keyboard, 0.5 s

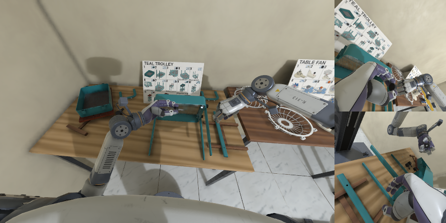R 287 471 354, -3 99 12, -96 0 -28, 33, tips 15 23 124, 24 71 125, 6 72 125, -10 40 66, -21 39 59. L 32 346 311, 100 3 -8, -8 -14 -99, 14, tips 15 -31 124, 24 -61 125, 6 -61 125, -10 -43 55, -22 -42 50. Base. Head 5 49. Camera 618, 0 76 65, 100 0 0

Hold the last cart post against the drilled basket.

R> d22 f39 w2 k14 e14 l1 L> x14
